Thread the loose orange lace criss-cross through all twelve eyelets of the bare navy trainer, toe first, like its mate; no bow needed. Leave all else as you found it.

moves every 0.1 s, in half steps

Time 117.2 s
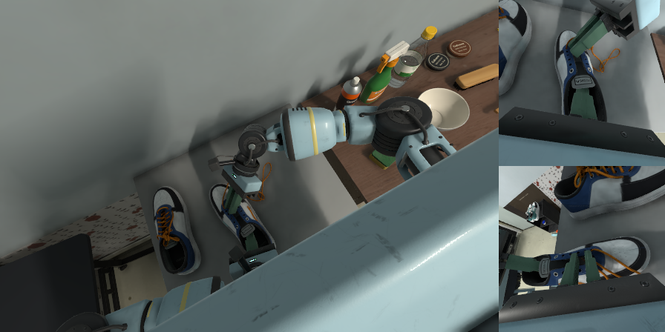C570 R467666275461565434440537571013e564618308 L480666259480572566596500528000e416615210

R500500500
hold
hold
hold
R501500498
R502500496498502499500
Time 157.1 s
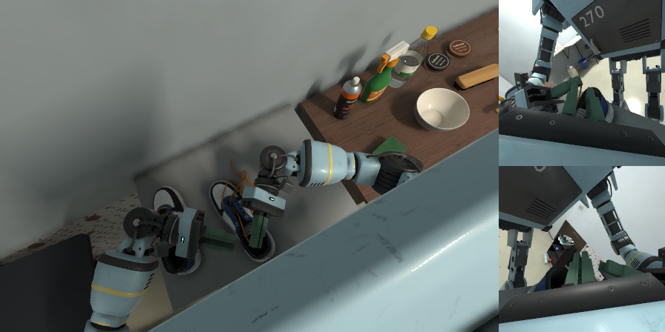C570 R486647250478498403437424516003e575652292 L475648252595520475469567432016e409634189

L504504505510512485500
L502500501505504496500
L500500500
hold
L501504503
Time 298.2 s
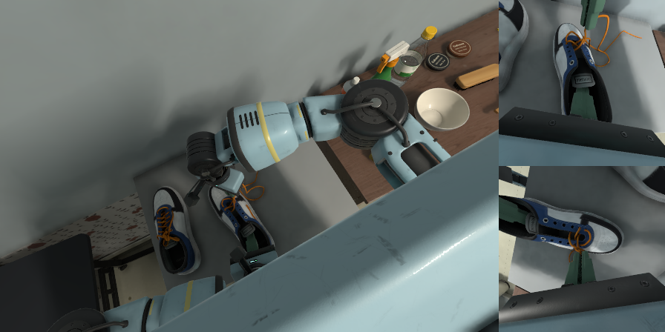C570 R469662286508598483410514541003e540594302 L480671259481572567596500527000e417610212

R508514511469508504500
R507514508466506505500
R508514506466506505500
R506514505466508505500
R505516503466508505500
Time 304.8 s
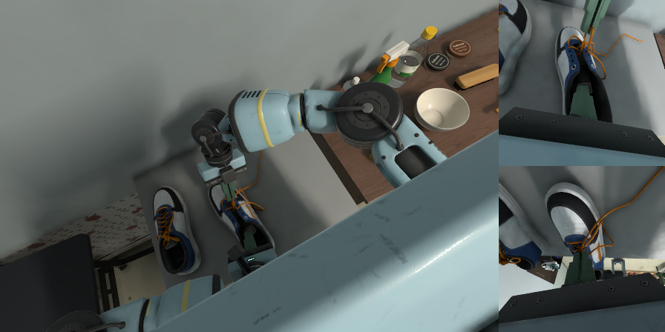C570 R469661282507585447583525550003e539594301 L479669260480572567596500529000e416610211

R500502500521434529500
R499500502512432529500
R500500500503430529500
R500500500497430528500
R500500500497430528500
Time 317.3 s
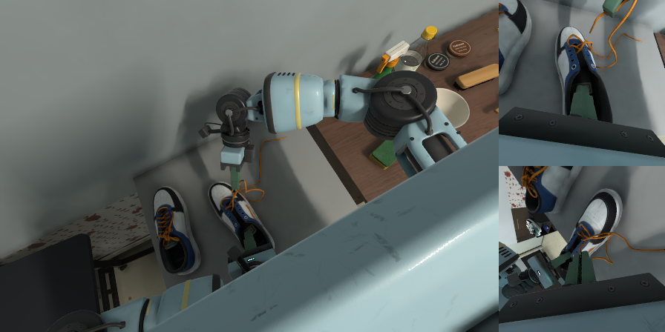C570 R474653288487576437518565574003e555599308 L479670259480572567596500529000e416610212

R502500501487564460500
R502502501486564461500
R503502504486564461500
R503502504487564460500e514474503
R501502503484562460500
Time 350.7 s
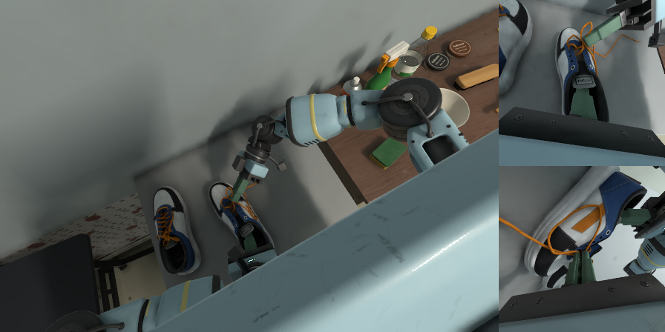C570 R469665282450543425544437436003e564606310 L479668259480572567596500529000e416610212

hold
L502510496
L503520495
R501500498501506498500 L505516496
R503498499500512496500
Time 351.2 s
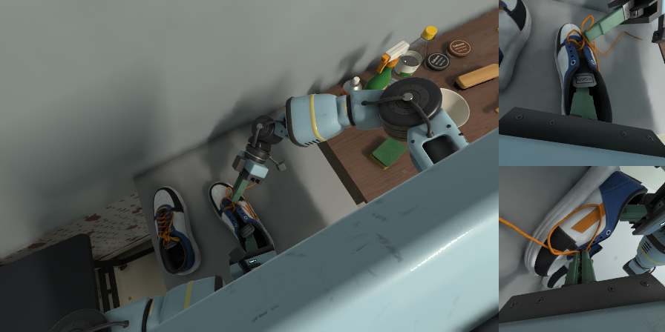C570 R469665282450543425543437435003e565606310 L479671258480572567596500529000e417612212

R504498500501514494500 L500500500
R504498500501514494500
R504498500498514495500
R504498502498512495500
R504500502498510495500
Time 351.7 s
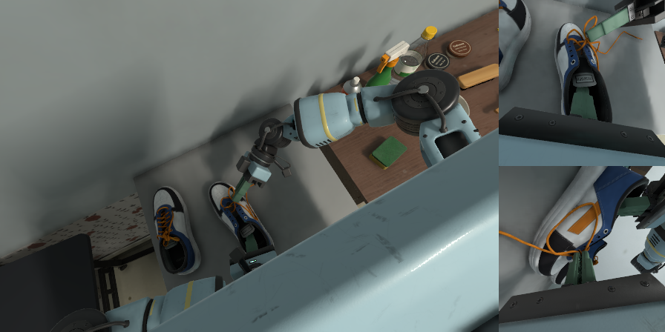C570 R470664282443546432530435430003e570603311 L479671258480572567596500529000e417612212

R504498502498508495500
hold
hold
hold
hold
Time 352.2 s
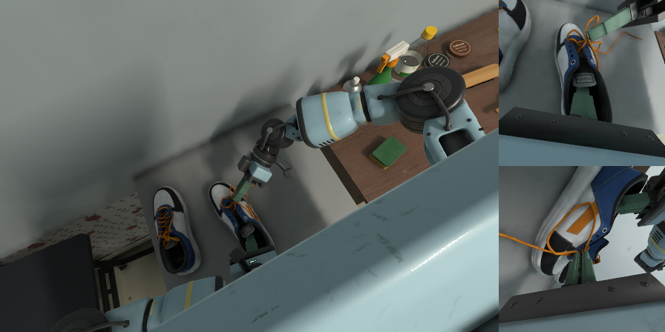C570 R471664282441547434526434430003e571602311 L479671258480572567596500529000e417612212

hold
hold
hold
R498502499501496503500
R496502500502492505500
R496504500502490505500
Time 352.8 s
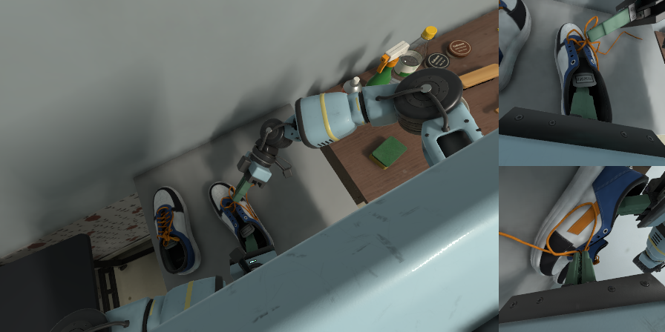C570 R470664282443546432530435430003e570603311 L479671258480572567596500529000e417612212

R497502501502490505500
R496502498502492505500
R496502498500492504500
R496502498501492503500
R496500500501494503500 L500498500
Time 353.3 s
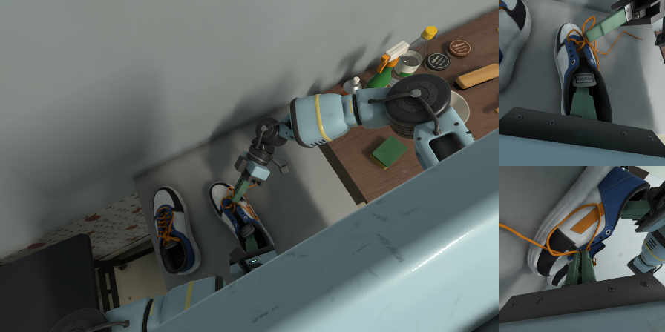C570 R470665282446544428538437432003e567605310 L479671258480572567596500529000e417612212

R496500498501496503500 L498490504
L497482505
L496484503e497482501
L497494501
hold
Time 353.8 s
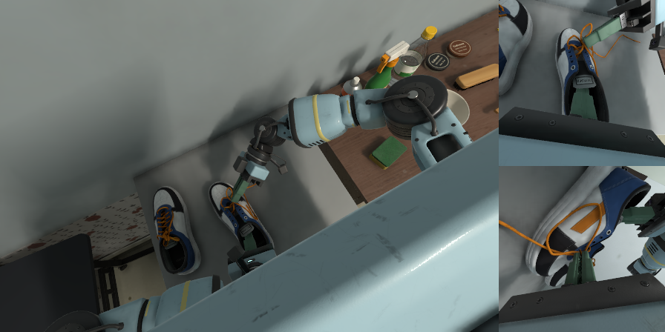C570 R469665281447544427540437433003e566605310 L479668259480572567596500529000e416609212

hold
R500500500500500500511
hold
hold
hold
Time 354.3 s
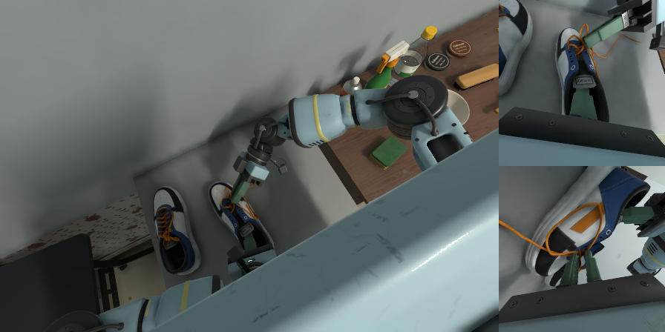C570 R469665281447544427540437433014e566605310 L479668259480572567596500529000e416609212

hold
hold
hold
hold
R503498504
R511488514
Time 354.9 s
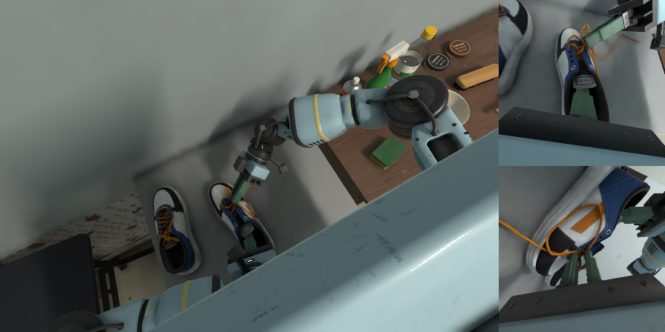C570 R470664282447544427540437433014e566605310 L479668259480572567596500529000e416609212

R519476528
R525470535
R526470536503498504500
R521478524517482520500
R512486515533466537500
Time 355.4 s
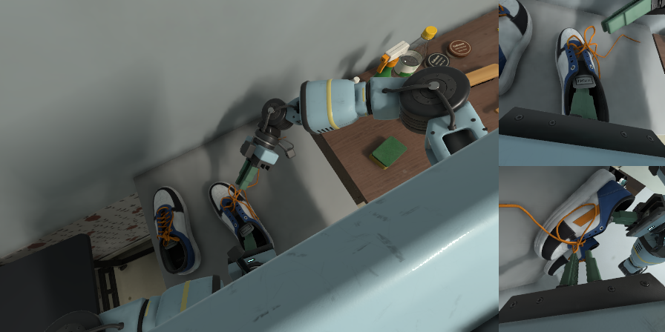C570 R476658290449545427552448432014e572602311 L479668259480572567596500529000e416609212

R507492508542460544500
R505492507543458547500
R505494507541458546500e496498500
R504496509541458546500
R504494506544458545500
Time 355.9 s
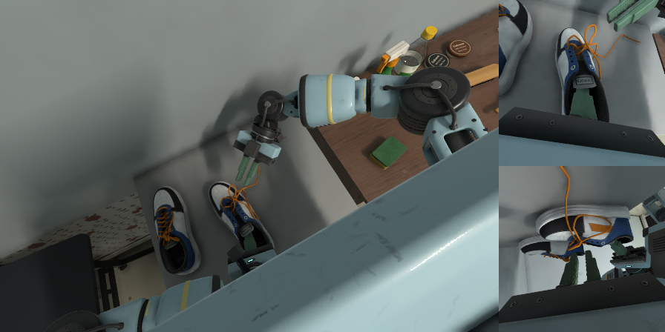C570 R477656292456553428586504450014e572602311 L479668259480572567596500529000e416609212

R502494505541458546500
R500494504539456547500
R500496504537454546500
R499494502535452545500
R498494499533450544500
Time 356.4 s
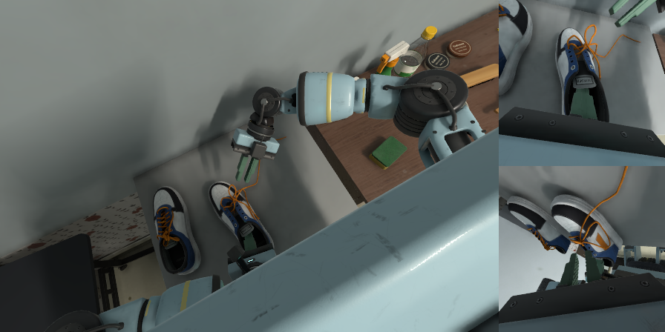C570 R477655293460559430587549492014e571604311 L479668259480572567596500529000e416609212

R496496498532448543500
R494496499532446543500
R494496499532446543500
R494496499531448545500
R494498499531448545500e486498497
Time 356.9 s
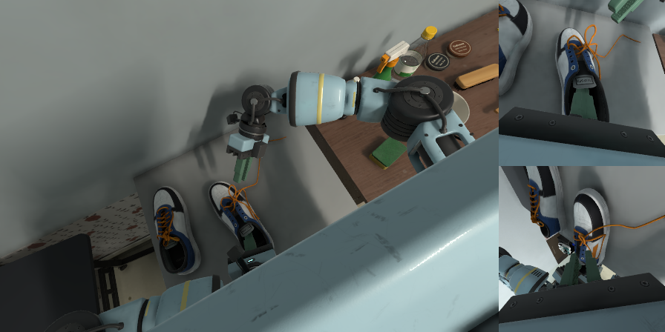C570 R476653293470565431545574550014e566606310 L479668259480572567596500529000e416609212

R494500499532448543500
R492500498527446543500
R493504496524442541500
R496504495524440541500
R496504495524440541500
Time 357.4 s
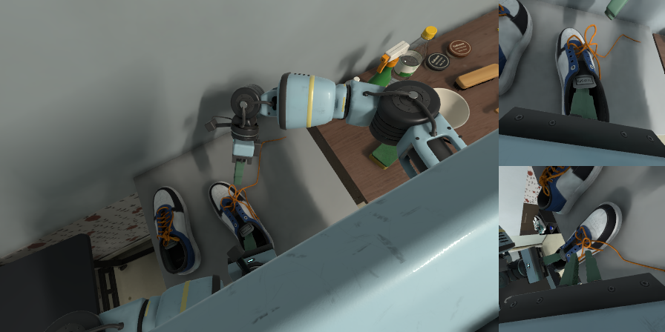C570 R474654292478571433482564574014e561607309 L479668259480572567596500529000e416609212

R496504495523440539500
R494504495521442538500
R496504495518452532500
R497506496514464525500
R496504498511468522500
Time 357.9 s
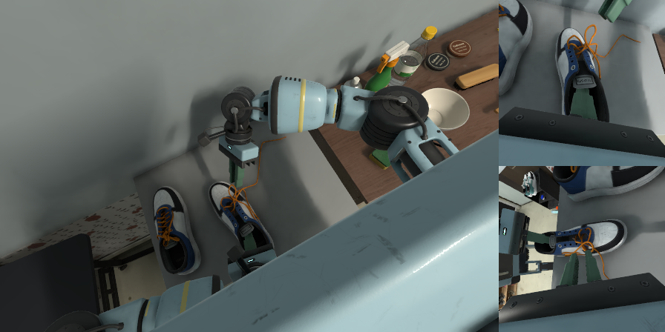C570 R473655291484576437434540564014e557609308 L479668259480572567596500529000e416609212

R496504498511472519500
R496502498506484510500
R499502497503494504500
hold
hold
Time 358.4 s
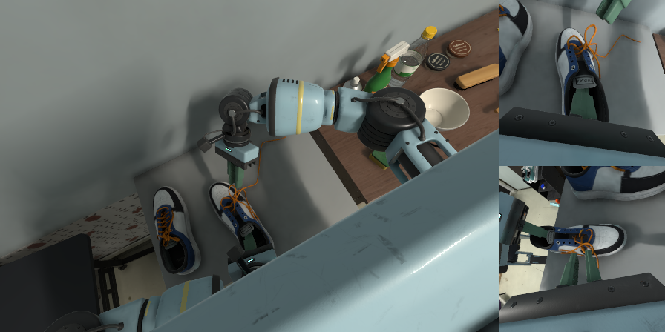C570 R472656290486578439425532558014e556609307 L479668259480572567596500529000e416609212

R492500480505506494500
R485502459511510488500e487478500
R482504452514510487500
R484504460514510487500
R488508467511510488500
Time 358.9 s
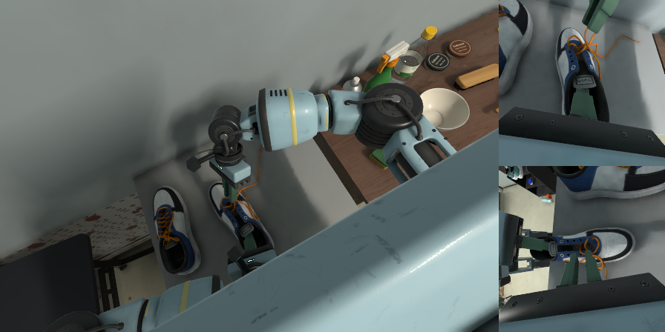C570 R469657281490585448434533567014e552605307 L479668259480572567596500529000e416609212

R491512470510508489500
R493516478507508490500
R493516483505506494500
R498518490505504496500
R503516495
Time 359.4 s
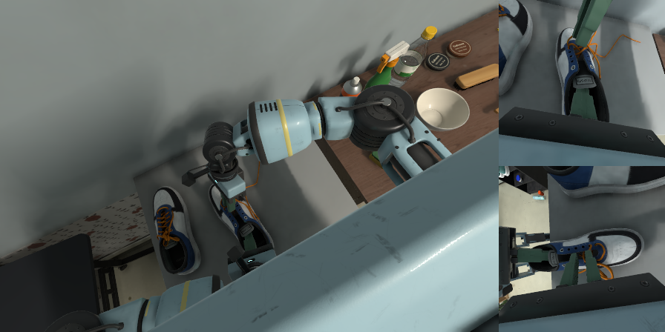C570 R468661276493588454440533573014e549604305 L479668259480572567596500529000e416609212

R501510498
hold
R500500500
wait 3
R502506501
R503512499
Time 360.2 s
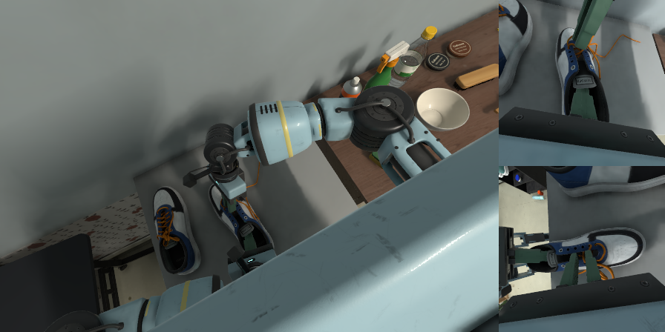C570 R468662276493588454440533573014e549605305 L479668259480572567596500529000e416609212

R503514499
R503514499
hold
hold
R503500499500500500492
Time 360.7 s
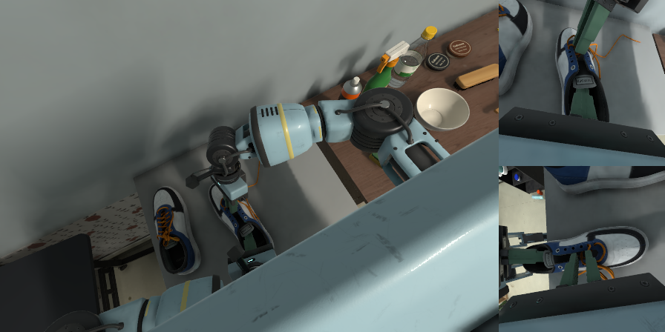C570 R468665276493588454440533573014e549606305 L479668259480572567596500529000e416609212

hold
R500502500
hold
hold
hold
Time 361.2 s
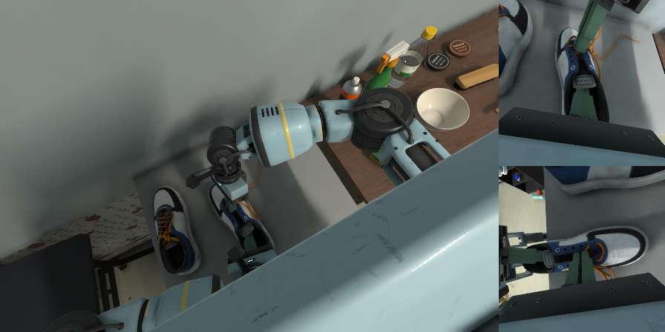C570 R469665276493588454440533573003e549606306 L479668259480572567596500529000e416609212

hold
hold
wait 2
R499498502
R497496505
hold
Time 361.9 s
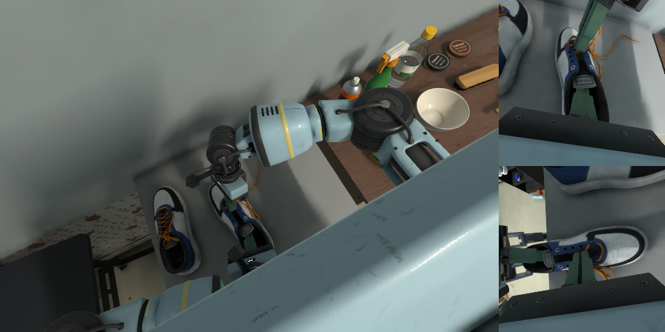C570 R469664276493588454440533573003e549606305 L479668259480572567596500529000e416609212

hold
hold
hold
hold
R499500502
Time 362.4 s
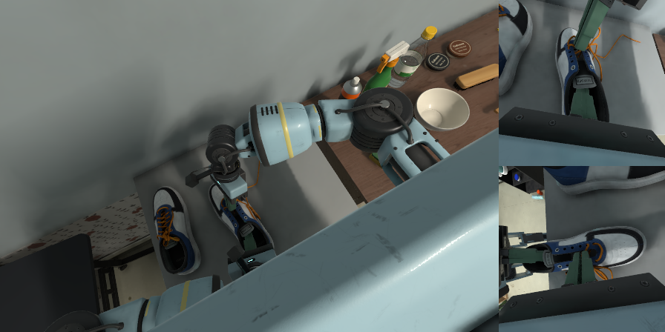C570 R468664276493588454440533573003e549606305 L479668259480572567596500529000e416609212

R497500505
R496498507
R496500507
R496500507
R496500507
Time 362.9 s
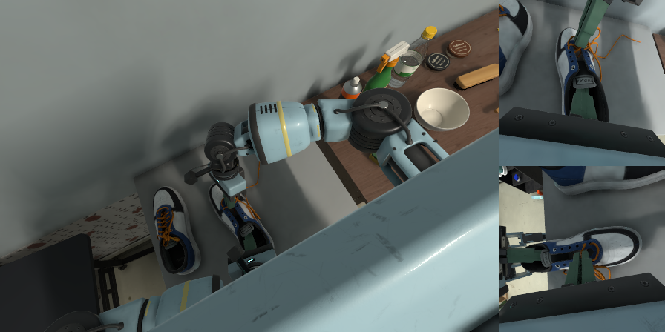C570 R468664278493588454440533573003e548606305 L479668259480572567596500529000e416609212

R496500507
R496500507
R497500505
hold
hold
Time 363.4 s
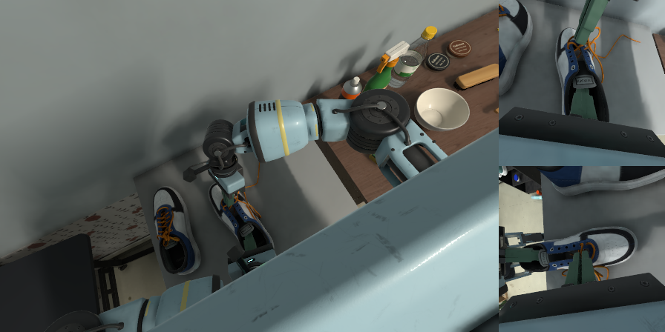C570 R467664280493588453440533573003e548606305 L479668259480572567596500529000e416609212

L500498500
R500500500500500500510 L499496502
hold
hold
hold
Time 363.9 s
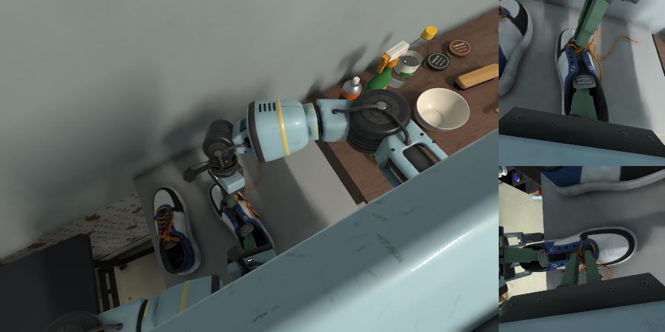C570 R467664280493588453440533573013e548606305 L479668259480572567596500529000e416609212

R500498500499500502500
R497492496493504510500
R496484494485508517500
R500486491482510522500
R503492486481512524500
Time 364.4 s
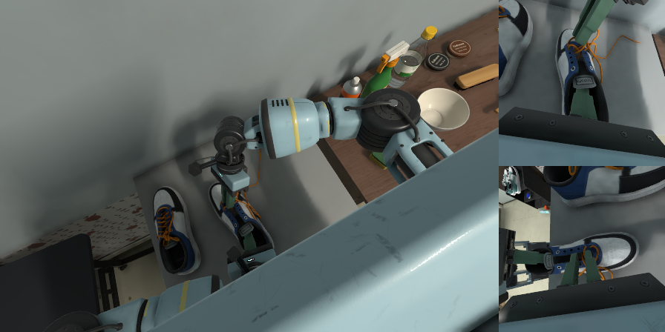C570 R466661278479581445440533573013e554609307 L479668259480572567596500529000e416609212

R505498482481512524500
R505498482480510521500
R505504482477510518500
R505510487478508511500
R504508493486504506500
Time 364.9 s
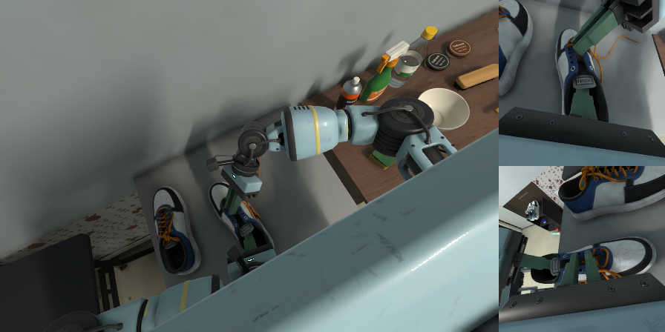C570 R468662274462565435441538572013e565619308 L479668259480572567596500529000e416609212

hold
hold
R500502500
hold
hold
R502502496500502500500
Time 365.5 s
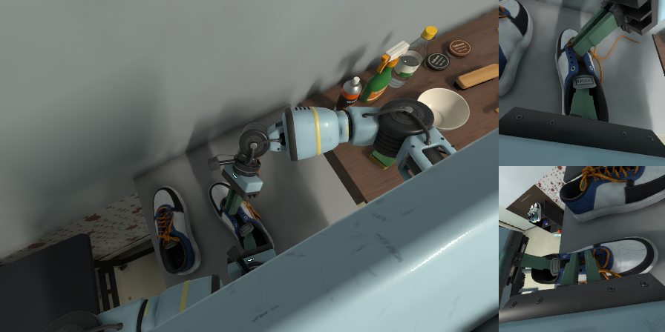C570 R468662274462564434441538571013e566620308 L479668259480572567596500529000e416609212

R502504492500504500500
R501506494500504500500
R501508498
R499508502
R499506502
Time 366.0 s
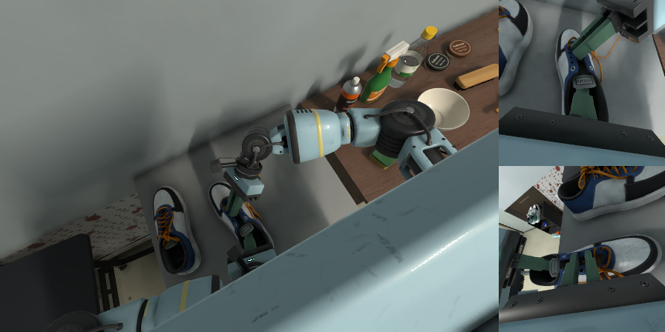C570 R468664273460564435442538573013e567621308 L479668259480572567596500529000e416609212

R499506502
R500506500
R501506498
R502508496
R500500500
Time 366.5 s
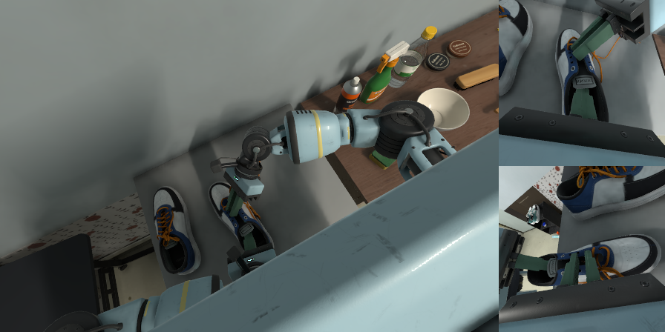C570 R468665273460564435442537573013e567621307 L479668259480572567596500529000e416609212

hold
hold
hold
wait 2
R499502502
R496504503500500500496
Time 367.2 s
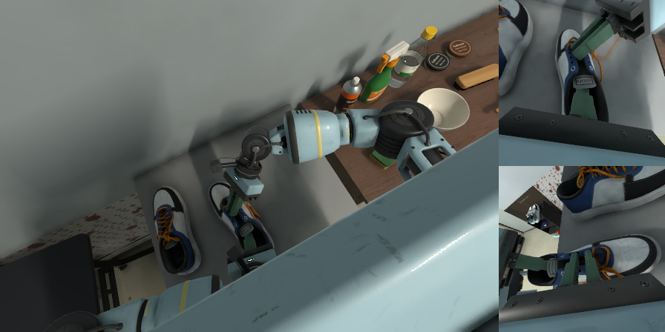C570 R468665273460564435442538572011e567621307 L479668259480572567596500529000e416609212

hold
R500502500
hold
R500504500501500498492
hold
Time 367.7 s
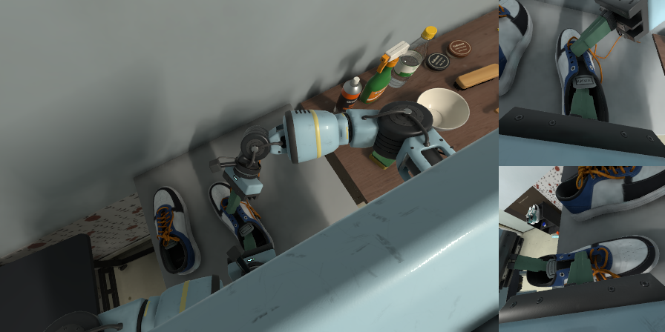C570 R467665273460564435442538573000e566621307 L479668259480572567596500529000e416609212

hold
R503504499500500500500
hold
hold
hold
R499498502501498498515
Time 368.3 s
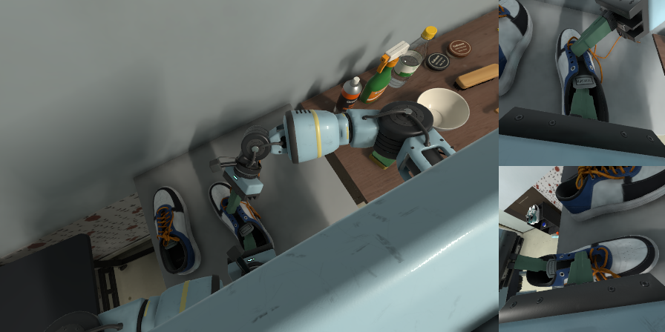C570 R467665274460564435442537573000e566621307 L479668259480572567596500529000e416609212

R498492504501496498500
R496488503
R498490504
R501494503
R501496503
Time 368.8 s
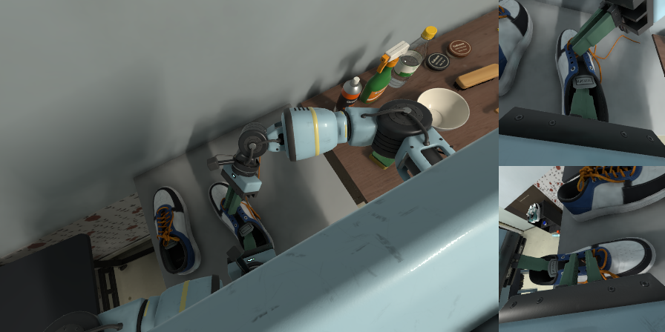C570 R467663274461565435441537572015e565620307 L479667259480572567596500529000e416609212

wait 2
R500500500
hold
R500500500500500500497
R502500496
R505500494
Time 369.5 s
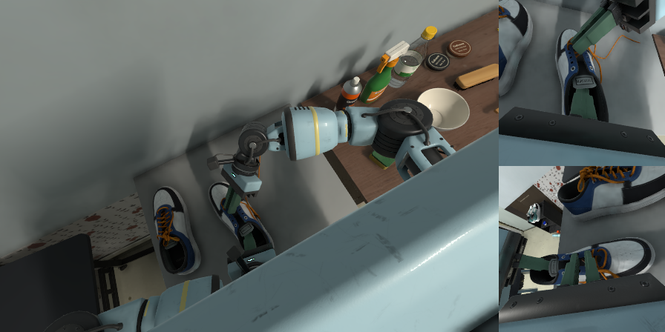C570 R467662274461565435441538572012e566620308 L479668259480572567596500529000e416609212

R505504494500502500500
R503506495
R502508496
R500506500
R498506504
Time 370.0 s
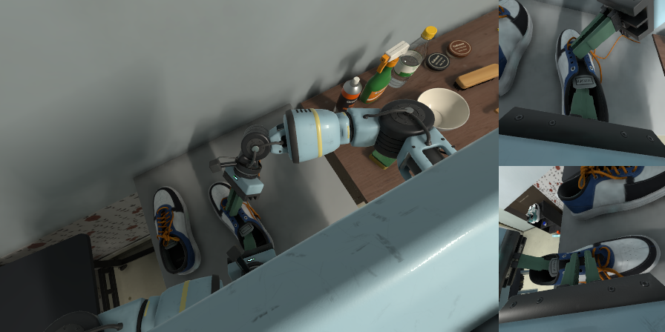C570 R468664273461565435442538572012e567621308 L479668259480572567596500529000e416609212

R495502504
R495502504
R498502504
R499504502
R500506500
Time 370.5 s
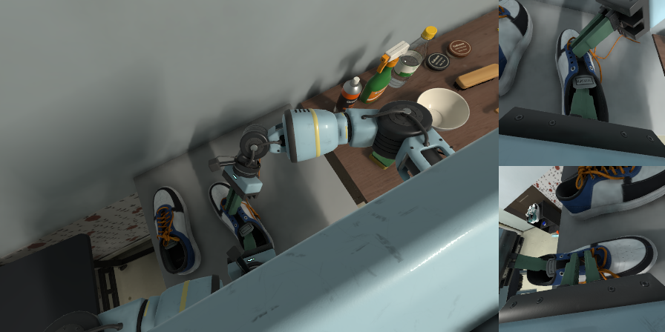C570 R467665274461565435442538572012e566621307 L479668259480572567596500529000e416609212

R502508496
R504506497
R500500500
hold
hold
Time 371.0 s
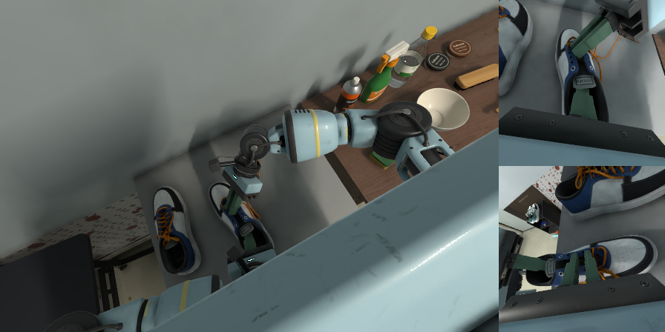C570 R467665274461565435442537572012e566621307 L479668259480572567596500529000e416609212

hold
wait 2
R503502499 L500498500
R504502497500500500497 L500496500
L500496500
hold
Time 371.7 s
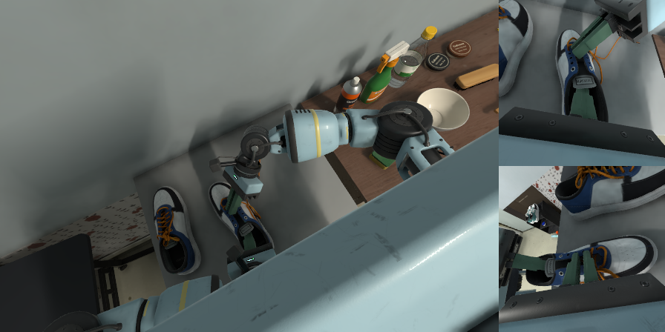C570 R467665274460565435442537573008e566621307 L479667259480572567596500529000e416609212

hold
hold
hold
R502504496498500499492
hold
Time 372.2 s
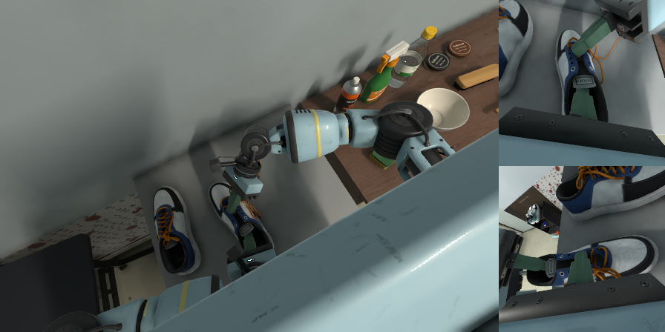C570 R467665274460564435442537572000e566621307 L479667259480572567596500529000e416609212

hold
R503506499501498498500
hold
hold
hold
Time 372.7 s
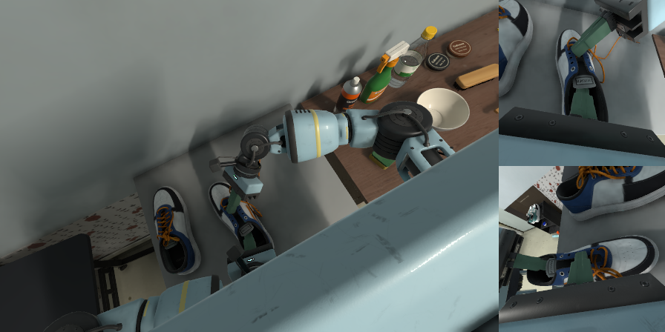C570 R467665274460564435442537572000e566621307 L479667259480572567596500529000e416609212

hold
L500502500
L500504500
R500504500
hold
hold
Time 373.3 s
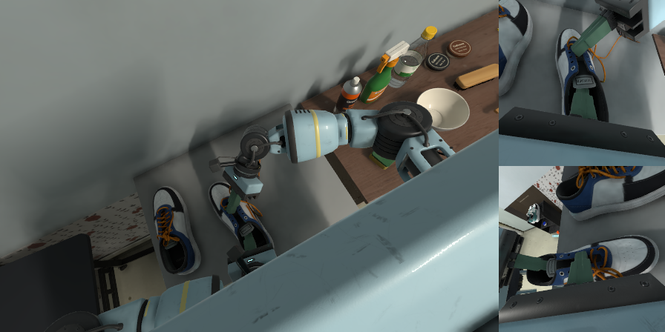C570 R467665274461565434442538572000e566622307 L479668259480572567596500529000e416609212

hold
hold
hold
R503502499
R504502497
